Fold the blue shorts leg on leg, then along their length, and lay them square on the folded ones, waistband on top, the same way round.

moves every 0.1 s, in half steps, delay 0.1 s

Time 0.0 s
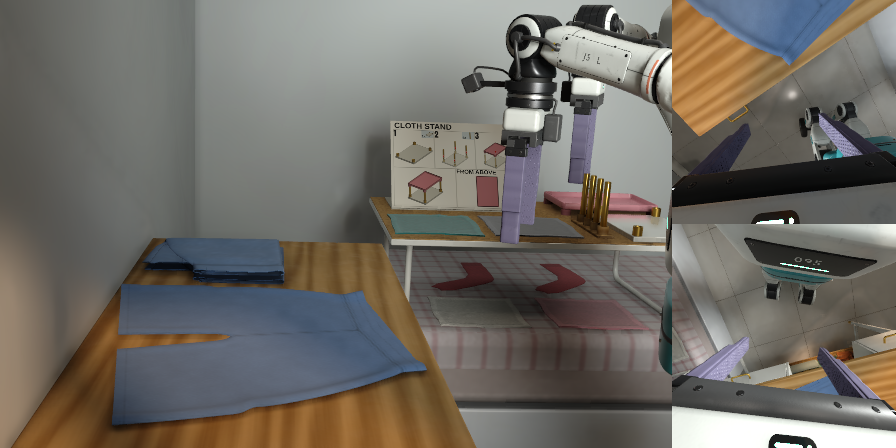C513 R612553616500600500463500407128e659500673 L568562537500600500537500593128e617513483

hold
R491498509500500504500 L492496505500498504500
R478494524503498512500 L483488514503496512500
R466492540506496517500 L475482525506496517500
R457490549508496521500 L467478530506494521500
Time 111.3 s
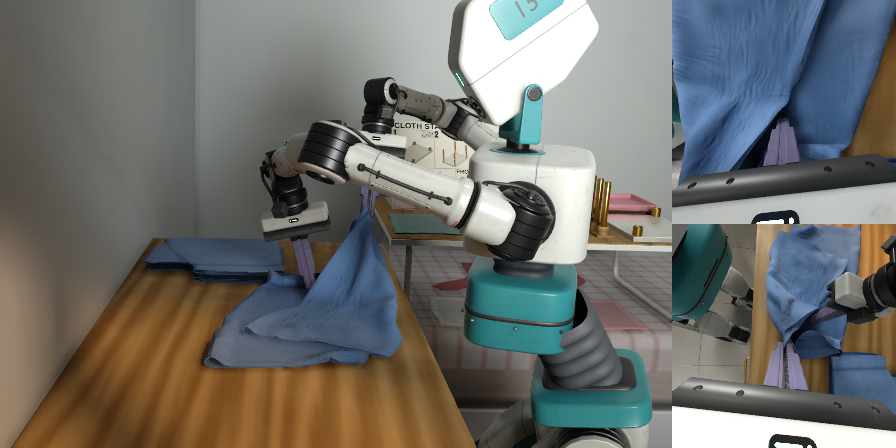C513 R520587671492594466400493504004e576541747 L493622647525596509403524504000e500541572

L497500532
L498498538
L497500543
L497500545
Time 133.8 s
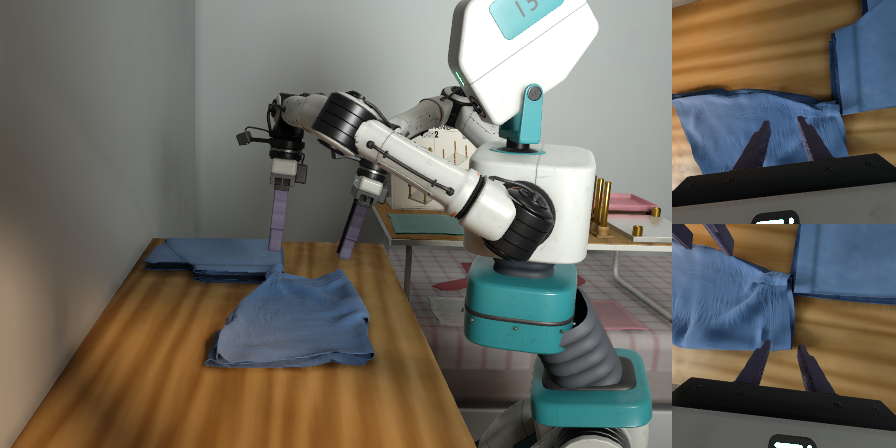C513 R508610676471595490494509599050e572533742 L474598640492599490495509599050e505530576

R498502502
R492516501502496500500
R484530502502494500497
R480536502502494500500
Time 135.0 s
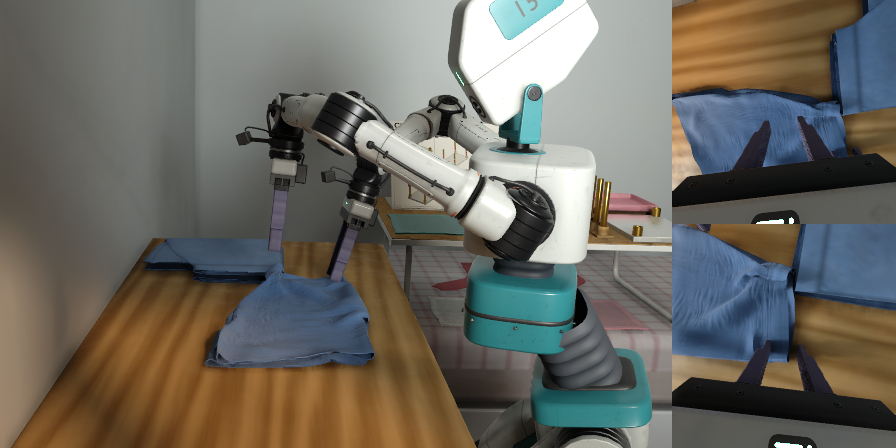C513 R503623676472595490489507599047e566539741 L474598640492599491494509599050e505530576

hold
hold
R502504498500500500494
R502504496500500500488
R501504494
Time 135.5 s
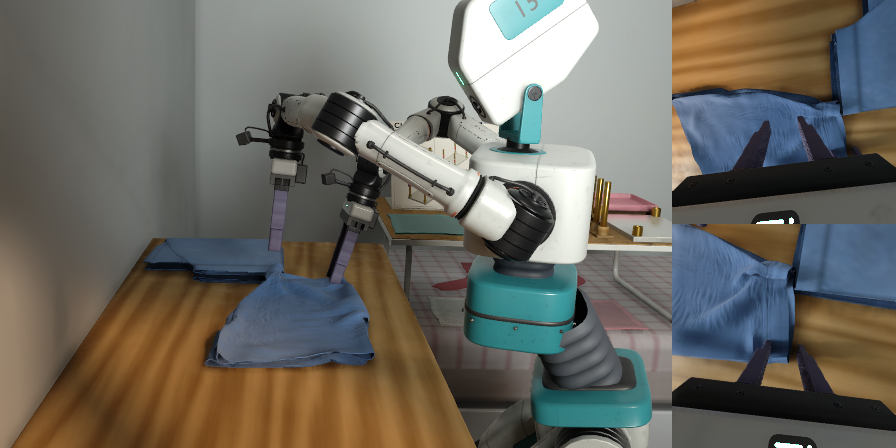C513 R504624676471595490489507599047e566539741 L474598640492599491494509599050e505530576

R501504494502500498490
R501506494
R501506494500500500493
R501506494
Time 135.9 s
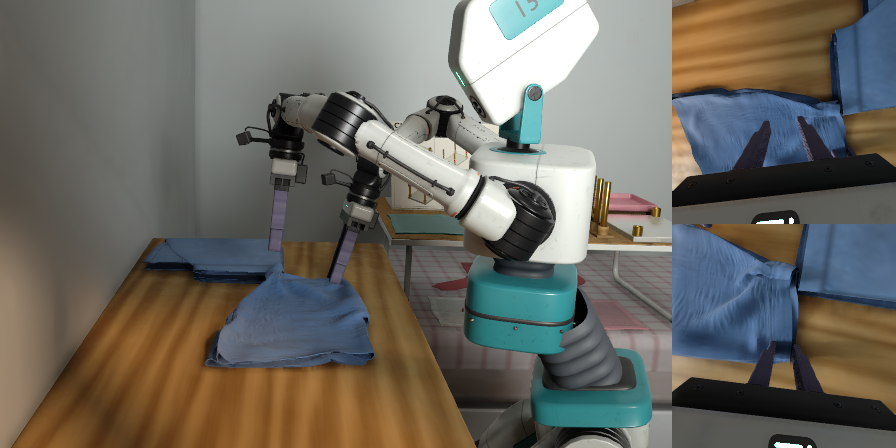C513 R504624675472595490489507599030e565539740 L474598640492599491494509599050e505530576

R502506496502500500493
R503506494
R503506494500500498494
R503506494
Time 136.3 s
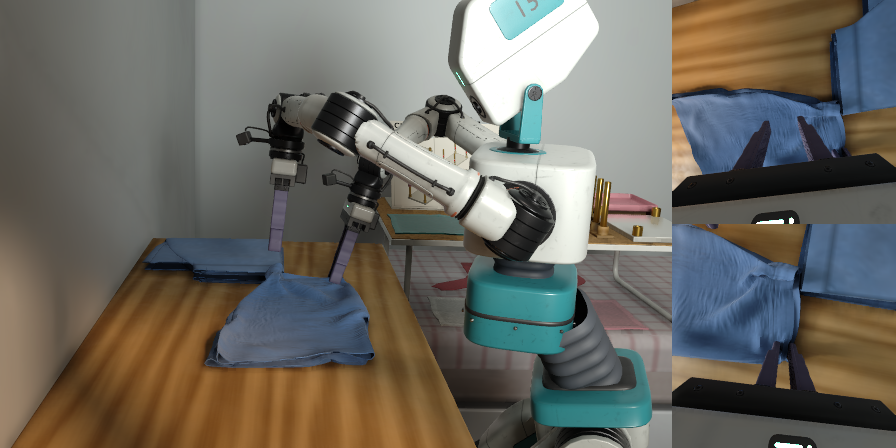C513 R504623673471595490489507599017e564538740 L474598640492599491494509599050e505530576

R501508494500500498494
R503508492502500500494
R503508494
R504508496
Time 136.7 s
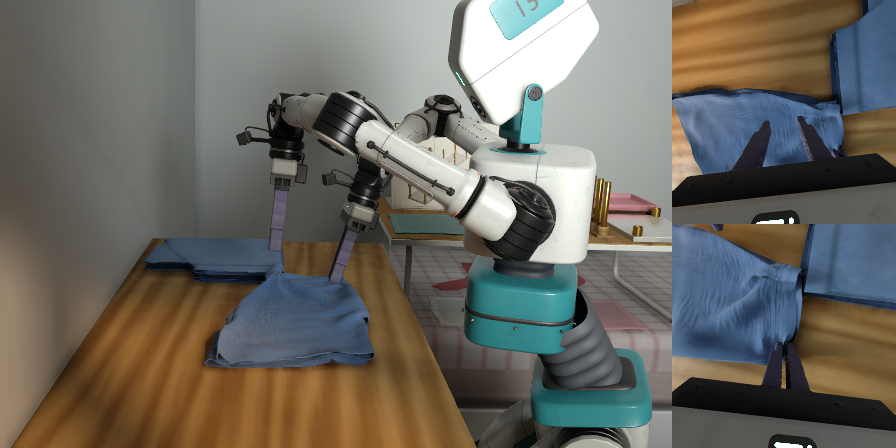C513 R504623672471595490489507599006e563538738 L474598640492599491494509599050e505530576

hold
R504508498500500498490
hold
hold
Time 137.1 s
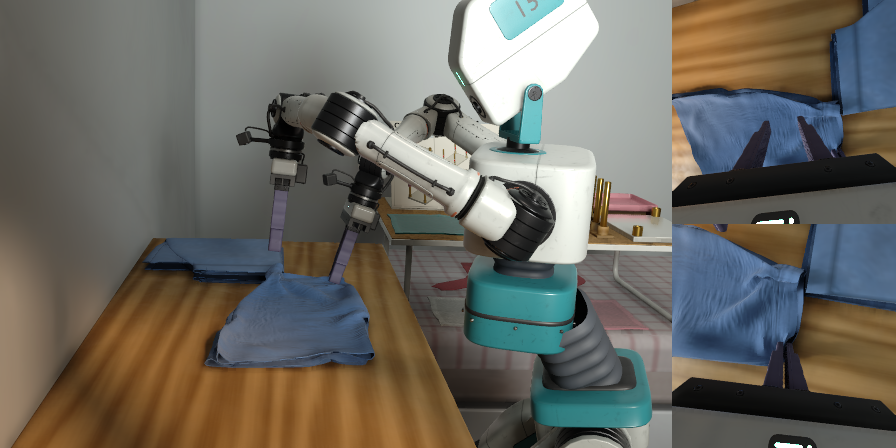C513 R504623671471595490489507599004e563538738 L474598640492599491494509599050e505530576

hold
R506508501
R510506501e504494502
R516506500
R522506502
R525506503
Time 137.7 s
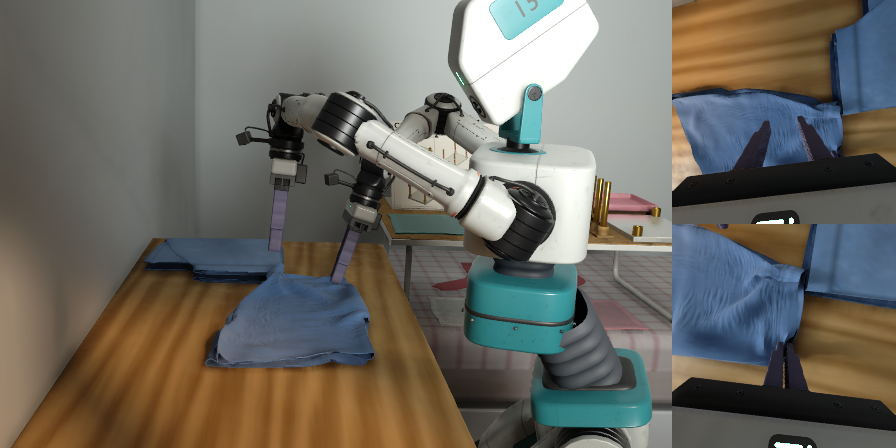C513 R505623671471595490489507599004e564537739 L474598640492599491494509599050e505530576

R526508503
R518506502
hold
hold
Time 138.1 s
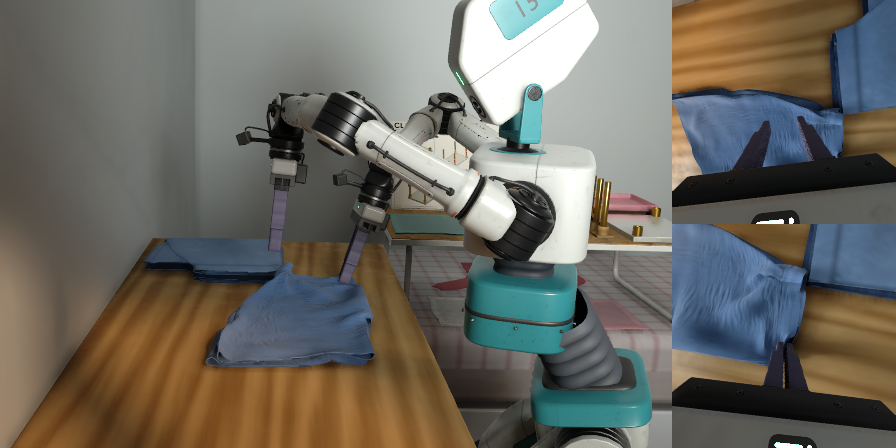C513 R509623671470595490489507599004e566537740 L474598640492599491494509599050e505530576

hold
R512506503
R520508502
R522508502
R525506503
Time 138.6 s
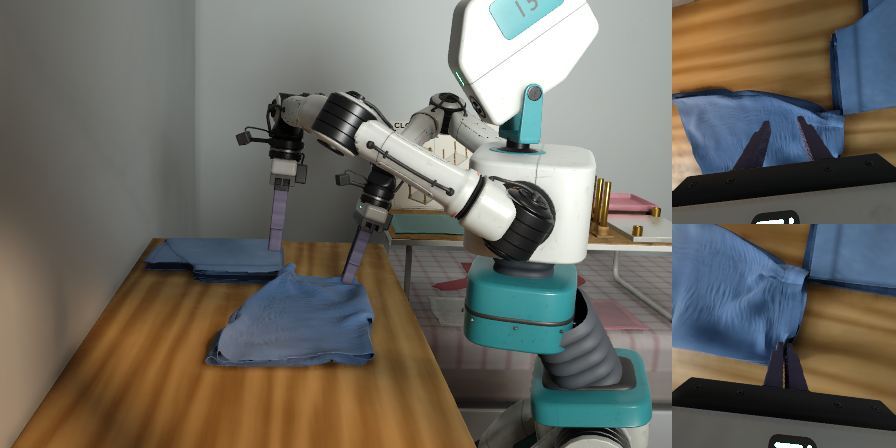C513 R511623671470595490489507599004e567537741 L474598640492599491494509599050e505530576

R523506504
R518506502498500496500
R512500503489500495500
R508494501479500496500
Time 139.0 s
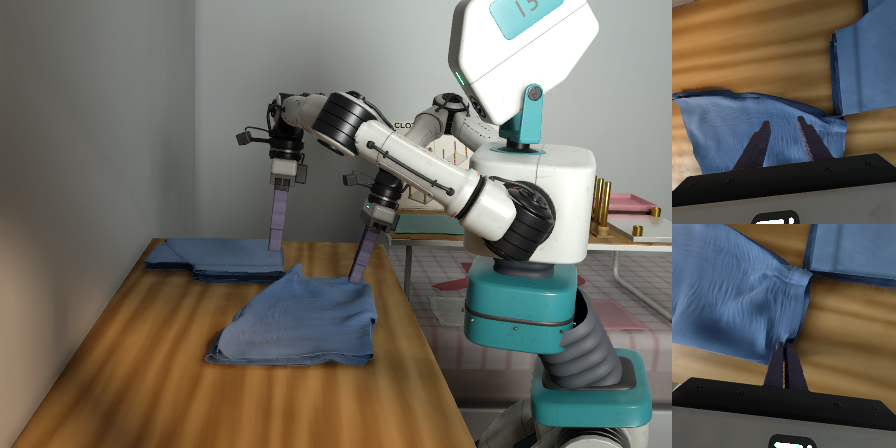C513 R514623672471595489489508599004e569538742 L474598640492599491494509599050e505530576

R504488502472500497500
R502486500469502495500
R500488500470504497500
R498490500472506499500
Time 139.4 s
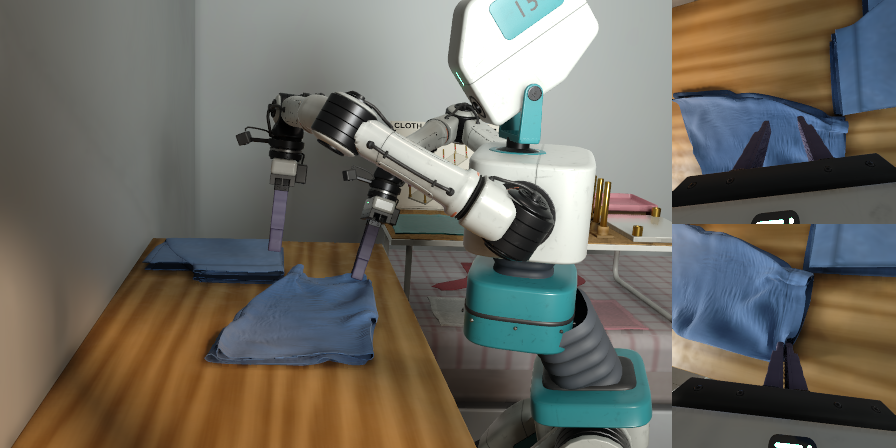C513 R516621672474592471490527596004e579544749 L474598640492599491494509599050e505530576

R498490500478506498500
R500494500486504498500
R500498502492502499500
hold
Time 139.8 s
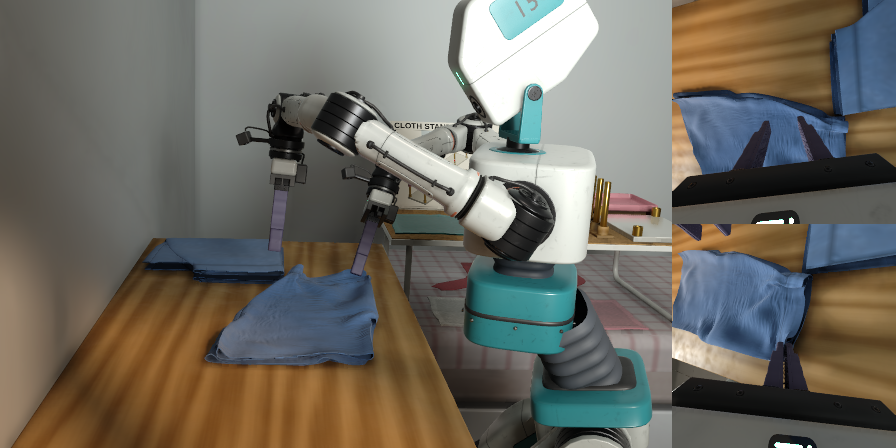C513 R515619672473586457494543590004e586550753 L474598640492599491494509599050e505530576

R500500500
hold
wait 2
R500500498 B500500499
R497500494 L500500502 B500500496
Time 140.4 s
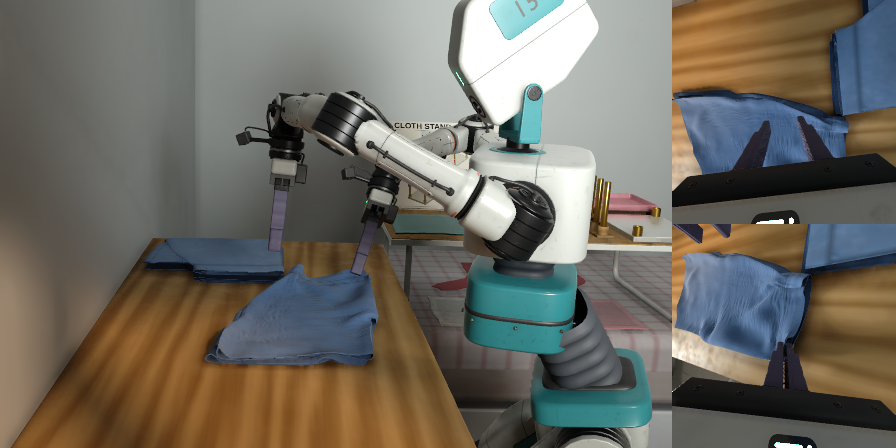C513 R515619672473586456494544590004e587550753 L474598640492599491494509599050e505530576

R497500494500498500500e491490495 L501500508 B500500492
R497500494 L503500514500502500500 B500500487
R495500490500496500500 L506500515500504500500 B500500484
R493500489500496500500 L504500516500504500500 B500500482
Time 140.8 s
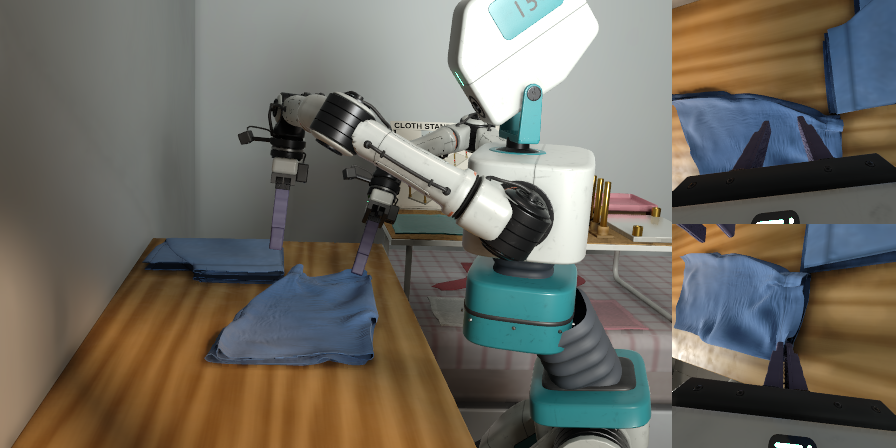C513 R516619673473586457496544590004e589549753 L475598645492599491497509600050e504530580

R490500485500494500500 L501500512 B500500480
R488500483500494500500 L503500508500502500500 B500500480
R488500481500494500500 B500500481
R488500479500494500500 L500500500 B500500483
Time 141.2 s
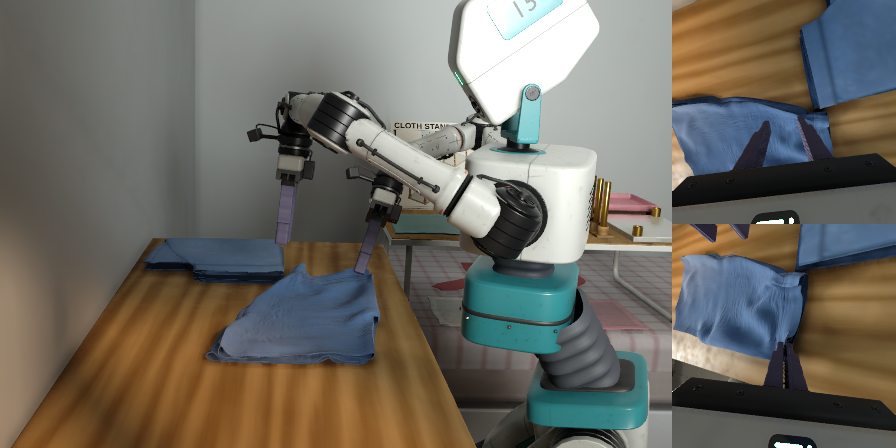C513 R517619675472586457497544590004e592548752 L478598656491599491506509599050e502530589

R486500481500494500500 L498500496 B500500486
R488500483500494500500 L497500490502498500500 B500500490
R490498485498494500500 L495500488 B500500494
R493498487498496500500 L495500487500496500500
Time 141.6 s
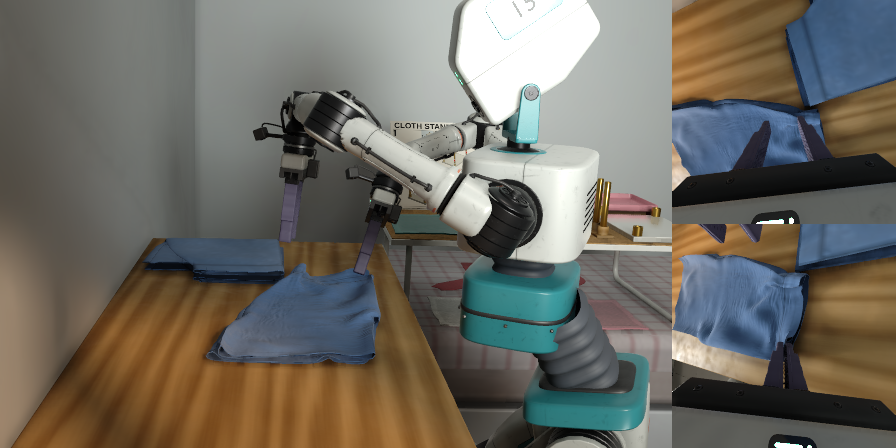C513 R517619674472586457497544590004e592547751 L479598659491599492509509599050e501530591

R493500491500496500500 L497500486
R495500492 L497500488500498500500
R497500494 L497500494
L500500496
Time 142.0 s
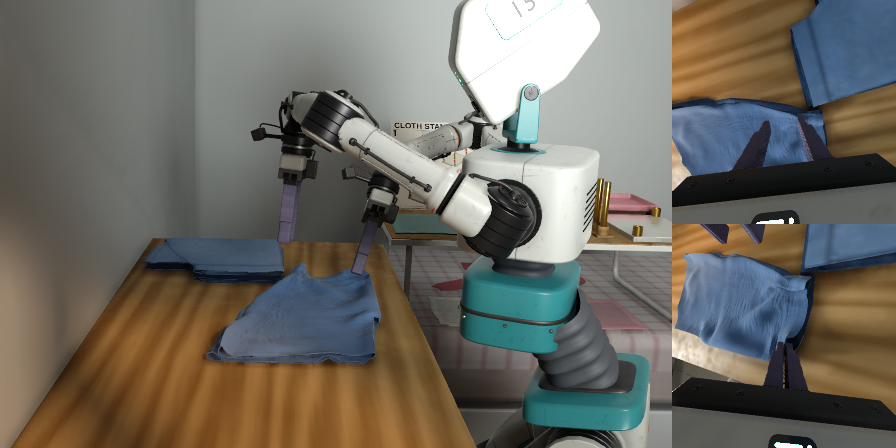C513 R516619672473586456495544590004e589547750 L478598657491599492508508599050e500530588

L500500498
hold
hold
R500502500492502503500 L503510514500498500500
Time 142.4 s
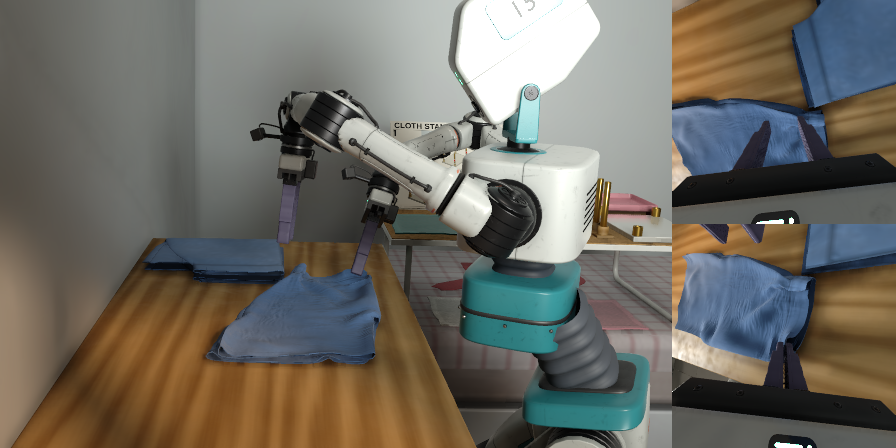C513 R515619672473586456495544590004e589547750 L478598657491599492507508599050e500530588

R500504500483504506500 L507520527498494500497
R500504500477506509500 L510530539496492500500
R500504500475508509500 L513536547496490500500
R500504500475506509500 L513540551496488500500
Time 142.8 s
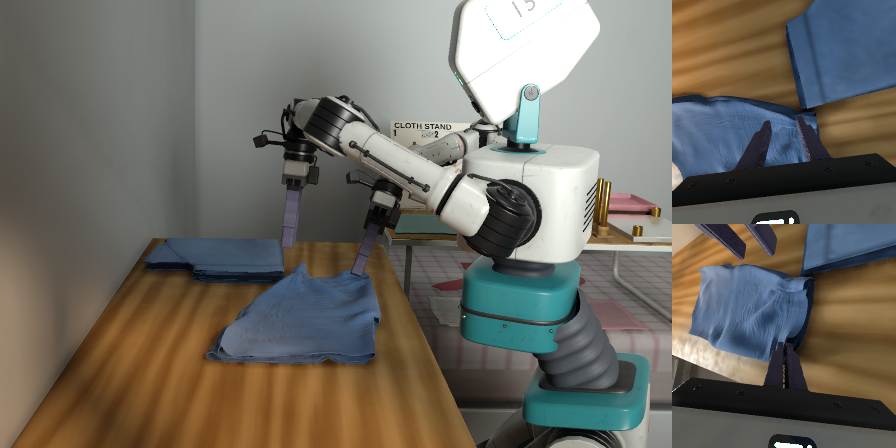C513 R515619672468578447495555583004e595552752 L480603663491599490503511599047e501533595

R500502500479506506500 L511538549498490500500
R500502502488504503500 L510532541498492500500
L507524531498494500500
L504514518
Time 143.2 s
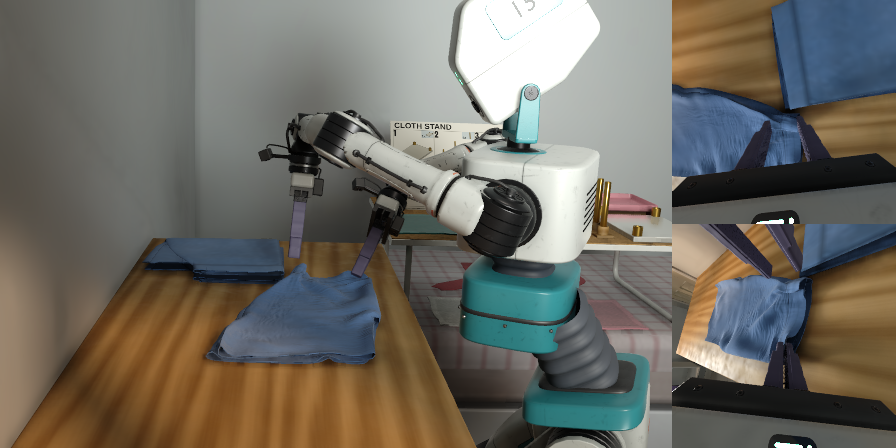C513 R515620672462570439496565576004e602558755 L483611674493599486495514599047e506541610

L501504506
R500500498
hold
L500502500
L500512500
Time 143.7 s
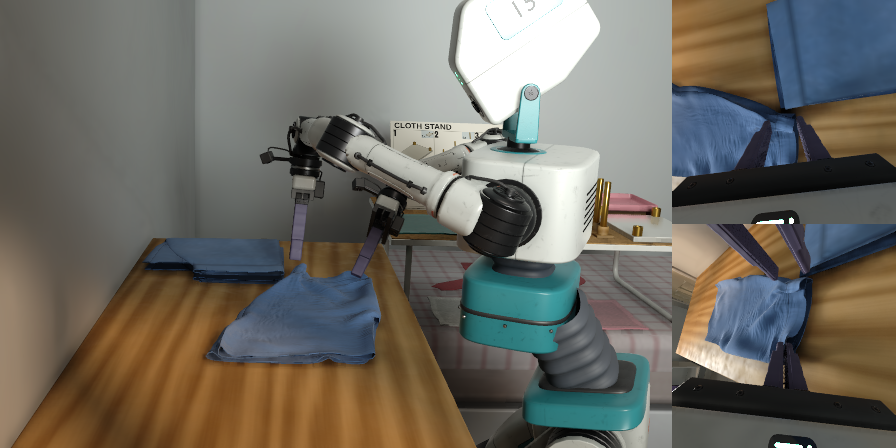C513 R515620672463570439496564576004e602558755 L483611674492599486495513599047e506542611

L500524500e498506498
L500530500e498506498
L500530500
L500526500
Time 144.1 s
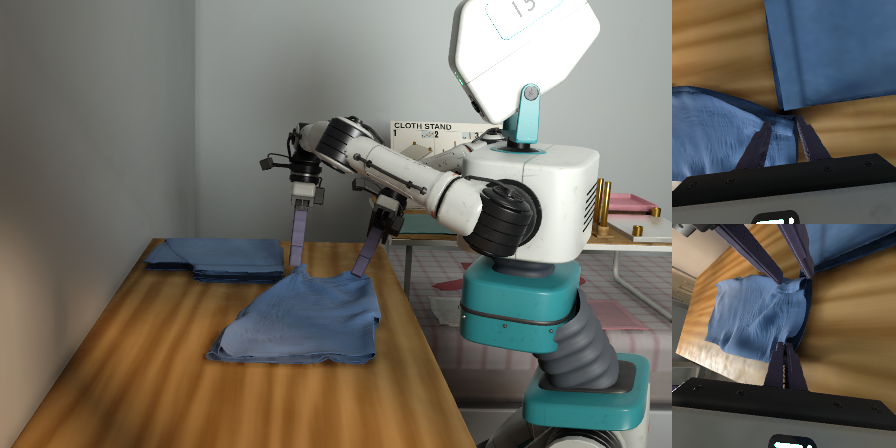C513 R515620672463570439496564576004e602558755 L483616674492599486495513599047e506543611

L500522500
R500500500 L500520500
L500520500
L500520500
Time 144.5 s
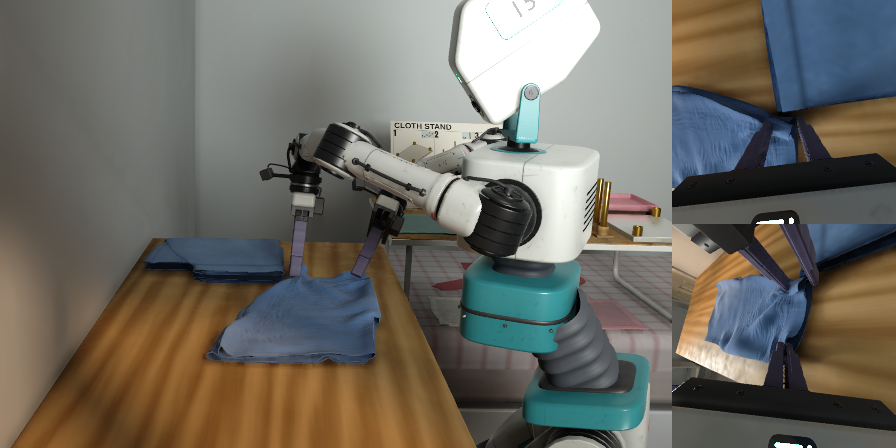C513 R515620672463570439496564576004e602558755 L483621674492599486495513599047e505545611

L500518500
L500512500
hold
hold
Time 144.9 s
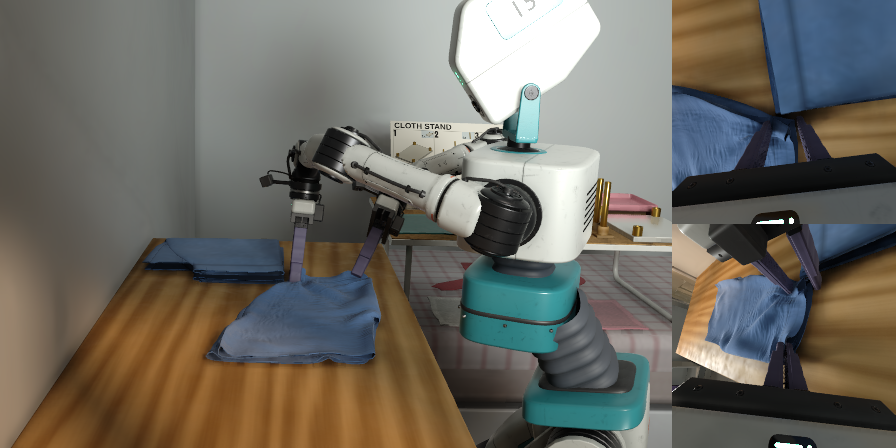C513 R515620672463570439496564576004e602558755 L483624674492599487495513599047e505547611

L500504496498498500494
L499504494498498500488
L499504492496500500500
L499504490494500499482
L501504494494500499500
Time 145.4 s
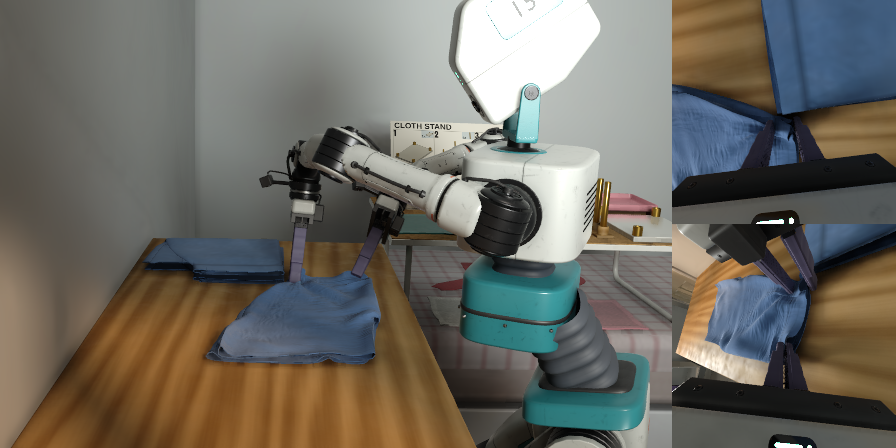C513 R515620672463570439496564576004e602558755 L483624674492599485494514599035e505547611

L501504494492500501494
L501504492492500501500
L501504494492500499493
L501504492492500499500
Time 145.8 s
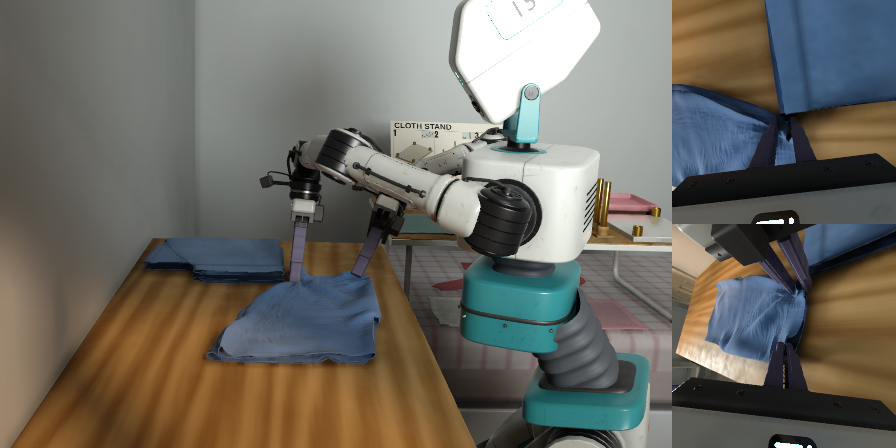C513 R515620672463570439496564576004e602558755 L483624672492598480494520598017e507548614

L501504492494500499493
L501504492
L499508492498500500494
L499508494498500500494
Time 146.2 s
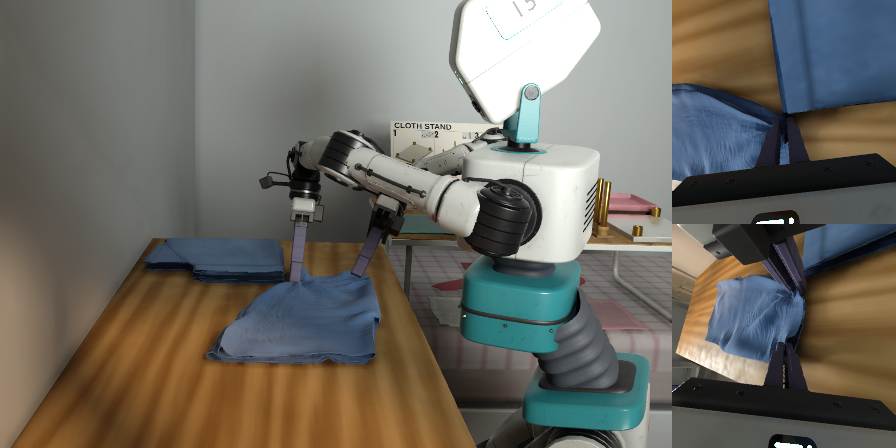C513 R515620672463570439496564576004e602558755 L483624671493597476494523597012e507549615

L499510494
L499510494
hold
hold
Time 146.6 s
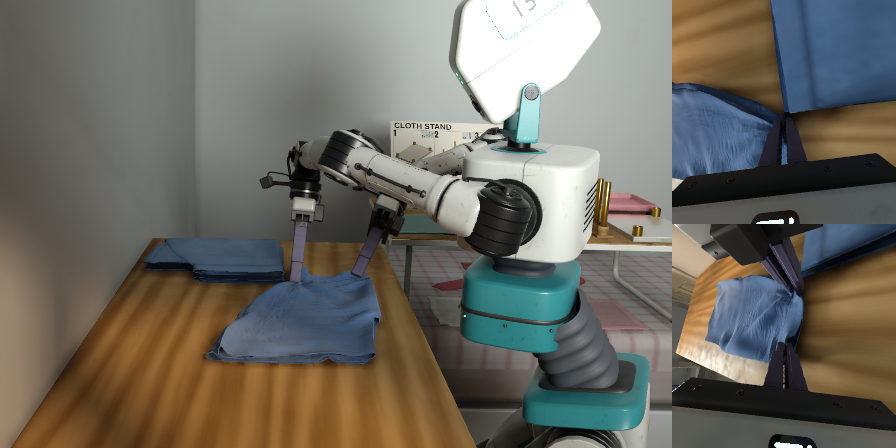C513 R515620672463570439496564576004e602558755 L483623670493597476494524597008e507548615

hold
hold
R500490498502500500500 L498496496502502500500
R500478498504500500500 L498480496
R500466496504500500500 L498462496504500502500e498470484
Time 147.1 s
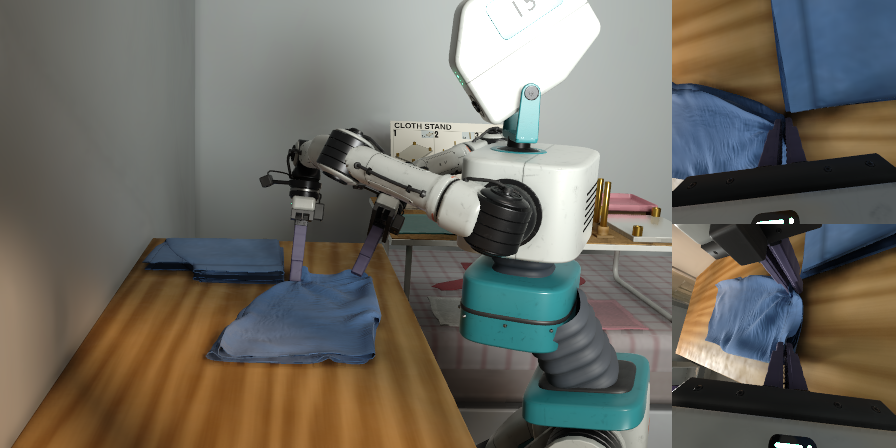C513 R516618672463571440496564577004e602558755 L483622670493597476495524597007e506548614

R500460496504500502500 L498448496506500501500e498460480
R500456496504500502500 L498442496506500501500
R500458496506500499500 L500444496506500499500
R500464496 L500454498504500500500
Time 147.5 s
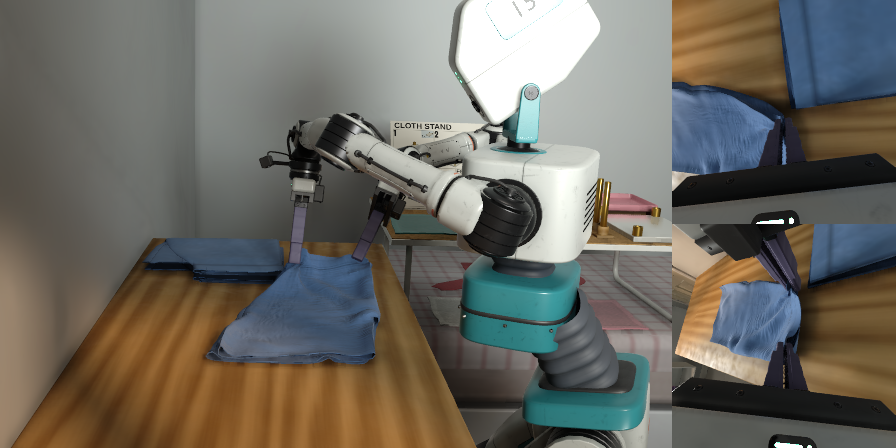C513 R515610671462573443496561579004e602554754 L483611669492598480495519598006e506541610

R502474496502500500500 L498464498504500500500
R500486500 L500480500
hold
L500500500
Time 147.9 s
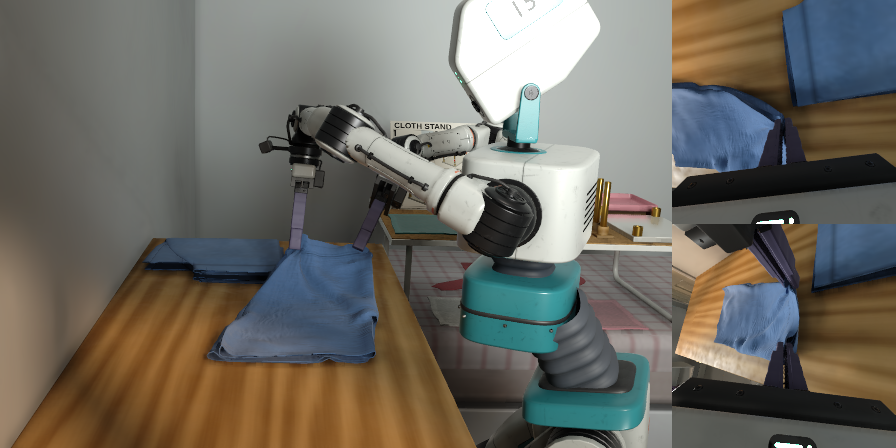C513 R515605671462574444496559581004e601551754 L483605669493598483495517598006e506537608

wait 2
R500498500 L500498500
R500486500502498500500 L500486500
R500470500504498500500 L500470500504498500500
R502454500506500499500 L500454500506498499500
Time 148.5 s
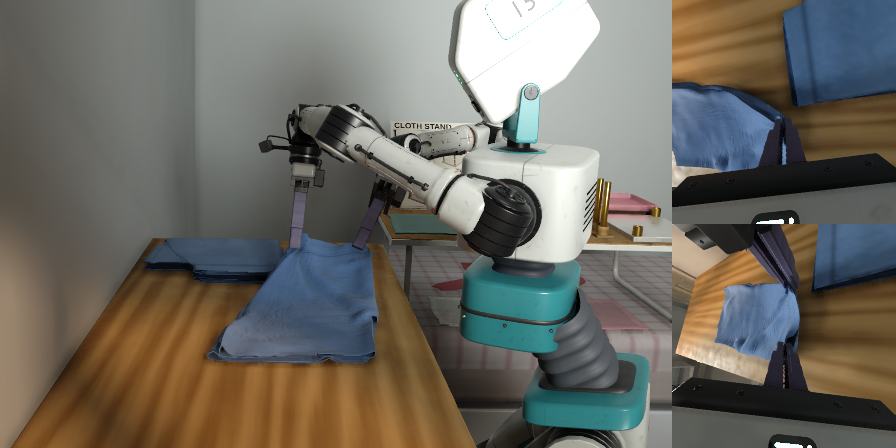C513 R515604671463574444495559581004e601550753 L482604669493598482495517598006e506537608

R500444498506500499500e495466490 L498444500506500499500e511470491
R500438500506498497500e493462489 L500438502506500499500e513468491
R500436500506498497500 L500434500506500501500
R500436500506498499500 L500436500506500499500
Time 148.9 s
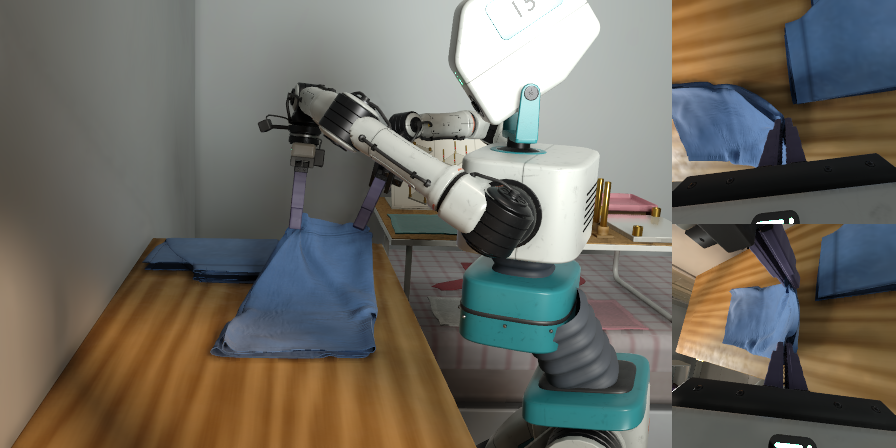C513 R515592671464577447495555583004e600544752 L482592669493599487494513599006e508531605

R500440500506498499500 L500440500506500499500
R500452500506500497500 L500452500506500499500
R500464500504500498500 L500464500504500500500
R500480500 L500480500
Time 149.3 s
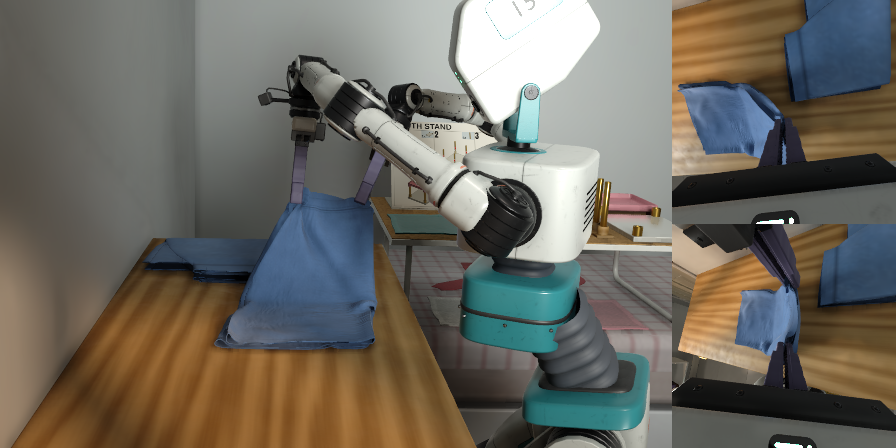C513 R515579671465580451495551586004e598537749 L482579669493599492494508600006e509526604

hold
hold
L500500500
hold
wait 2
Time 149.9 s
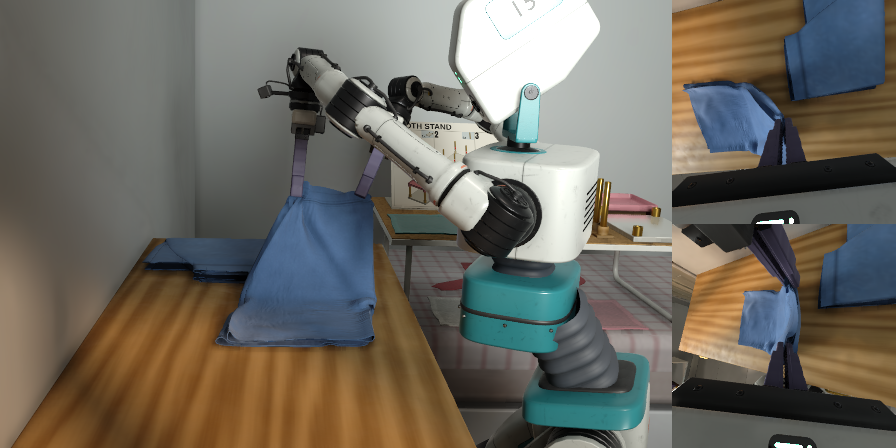C513 R515577671465580451495550586004e597536749 L482577669494600492494507600006e510526604

hold
R500496500502500500500 L500496500
R500478500 L500478500504500500500
R500458498504498500500 L500456500506500499500
R502446498506498499500 L500446500506500499500
R500444500508500499500 L500446500506500499500
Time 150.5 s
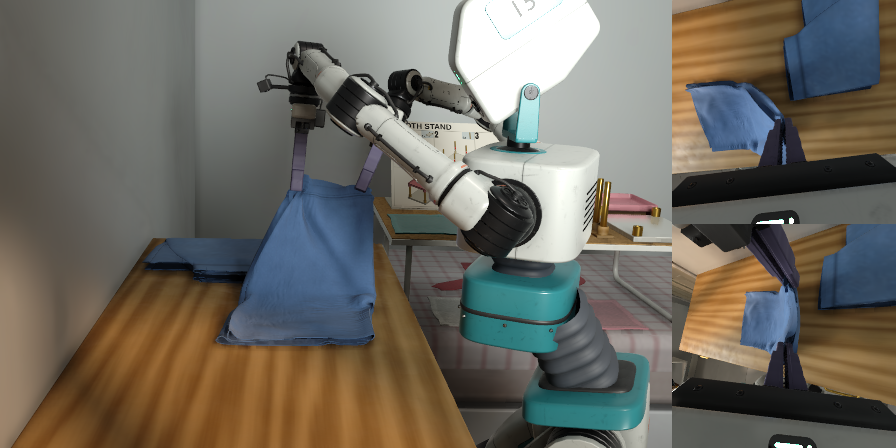C513 R515572671466581452495549587004e596534748 L482572668494600495494505600006e511524604

R500448500508500497500e492464479 L500448500508500499500
R502454498508498497500 L500452498508500501500
R502466498508498499500 L500466498508500501500e509482489
R499480494508498499500 L500480496508500499500e500484478
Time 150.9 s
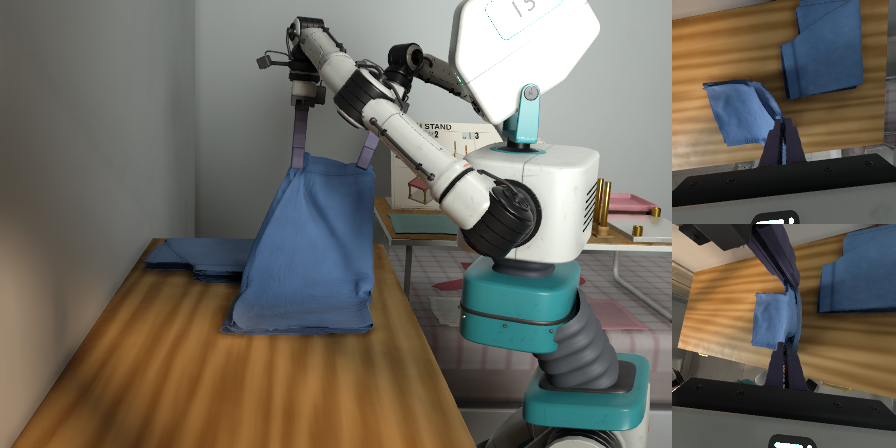C513 R516560670467585458494543590004e594526742 L482560668494600501494499600006e514520603

R500494482510500499500 L500492482510500499500
R500504466512500499500 L500502466512500499500
R503510449514500499500 L503508449514500499500
R504514441512498499500 L504512441514500499500
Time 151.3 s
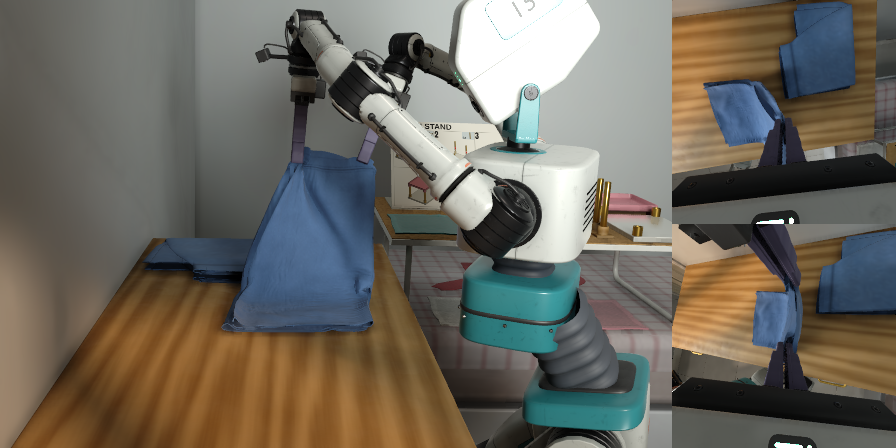C513 R516559665468588464495536593004e589520737 L483559663495599509494491599006e508518587

R504518443512498499500 L506516443512500497500
R503522449512500499500 L505522449510500497500
R503528455510500499500 L503530453510500497500e486514421
R503532457508500499500 L503534455510500497500
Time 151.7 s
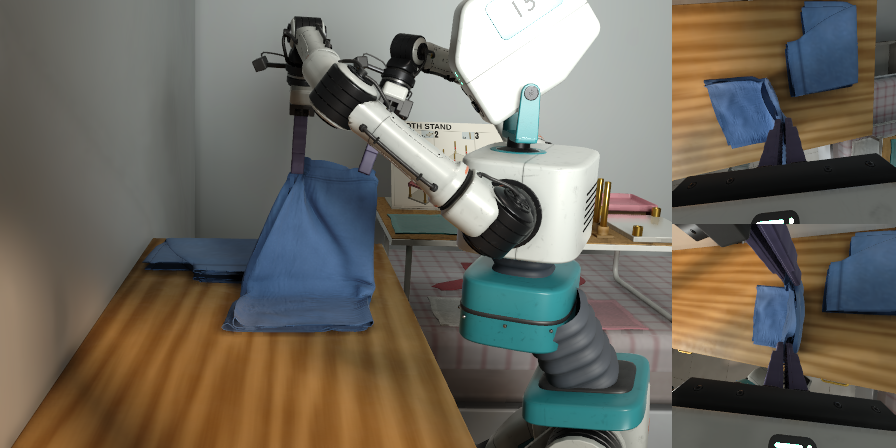C513 R516563653469591473494527596004e583514728 L483563651496598518494482598006e503520567

R504534459508500499500 L504534459508502499500
R502530466508498499500e482480466 L502532466508502499500
R502518482 L502518480
R501506494
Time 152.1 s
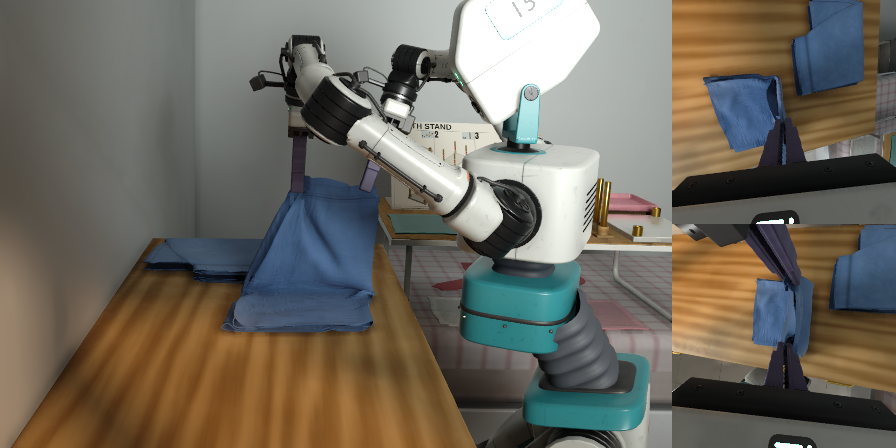C513 R517570645470593478494521598004e579511723 L484570643497597524495476597006e501524556

hold
hold
hold
hold
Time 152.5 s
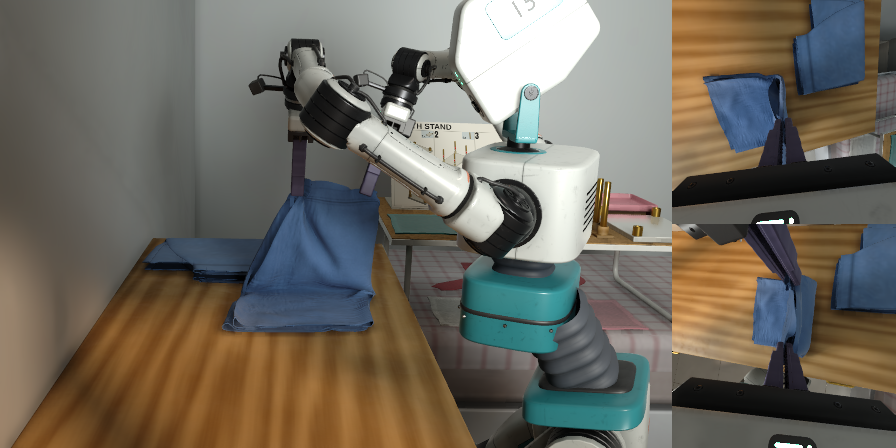C513 R517570645470593478494521598004e579511722 L484570643497597524495476597006e501524555

R500500502500502500500 L500500502 B500500501
L500500504 B500500503
R500500504 L500500504 B500500506
R500498504 L500500504 B500500508
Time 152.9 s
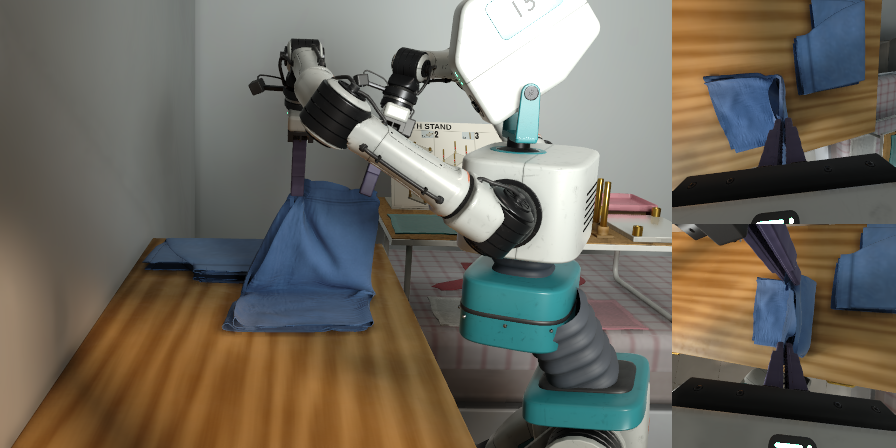C513 R517570644470593478494521598004e579511722 L484570643497597524494476597006e501524555

R503498506502502500500 L501498508500502500500 B500500509
R503500508502504500500 L501498512500504500500 B500500510
R503500512500504500500 L504500516500504500500 B500500512
R503500514500504500500 L504500518500504500500 B500500515
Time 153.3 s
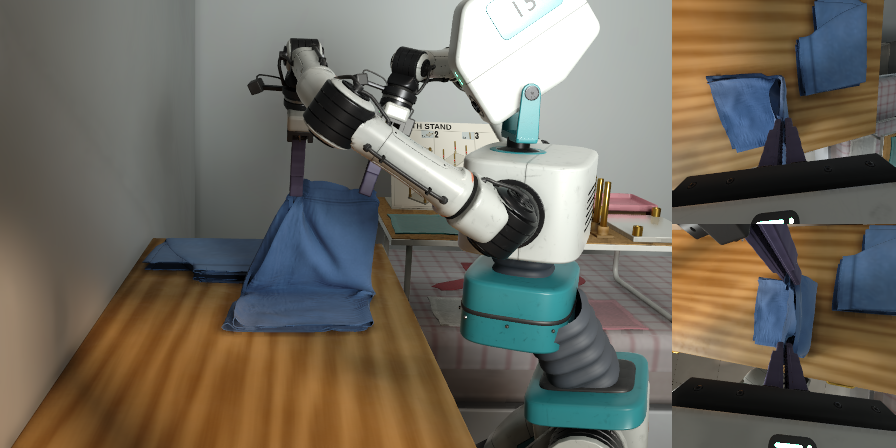C513 R517570643470593478493521598004e576511722 L484570641497597524493476597006e503524554

R503500514500504500500 L504500520502504500500 B500500516
R506500515500506500500 L504500522502506500500 B500500517
R506500519500506500500 L505498526500506500500 B500500519
R506500521500506500500 L507498527500506500500 B500500520
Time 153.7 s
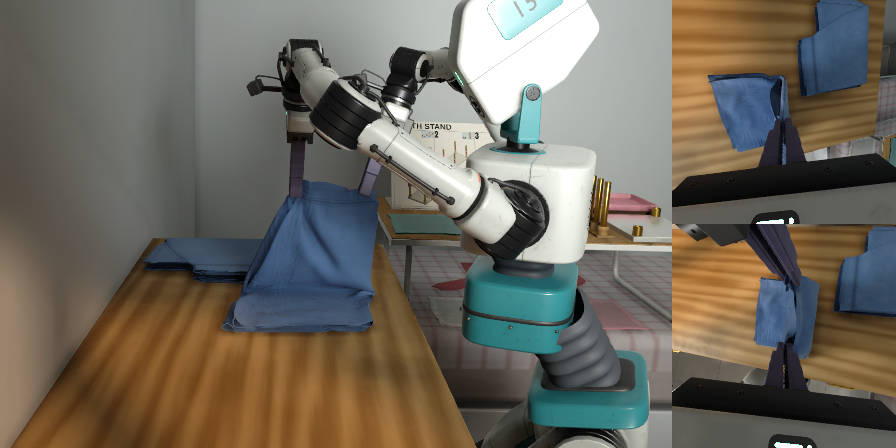C513 R516570642471593477492521597004e574511723 L483571640496597524492475597006e505524553

R506500521502508500500 L507500529500508500500 B500500521
R506500521502508500500 L505500532500508500500 B500500521
R509500523500508500500 L506500534500508500500 B500500522
R509500525500508500500 L508500533500508500500e501494530 B500500523
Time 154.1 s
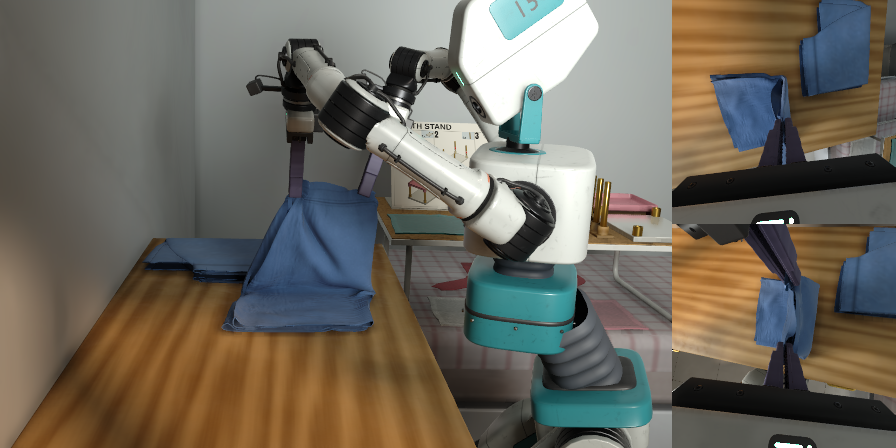C513 R516570642471593478491521597004e569512724 L483570639496597524491476597006e509524554

R509500525500508500500 L508498533502508502500 B500500524
R507500525500508500500 L506498536502508502500 B500500524
R507500527500510500500 L506500538500508500500 B500500523
R509500527500510498500 L508500539500510500500 B500500523
